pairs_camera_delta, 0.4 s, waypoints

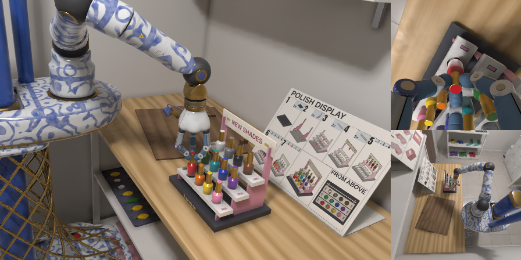R -8 72 1043, -4 89 46, 86 -20 47, 10, tips 0 -14 145, 11 7 146, -11 6 145. Base. Camera 626, 10 -90 -42

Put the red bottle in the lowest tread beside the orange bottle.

position x=-2 y=+9 z=+4 rotation rx=-0.1 ry=+0.0 rz=+0.1 grip=-10 thumb thumb_x=+0 thumb_y=+16 thumb_z=-9 index index_x=-21 index_y=-14 index_z=-15 middle middle_x=+21 middle_y=-11 middle_z=-14 | base forward=+0 left=+0 turn_left=+0.0
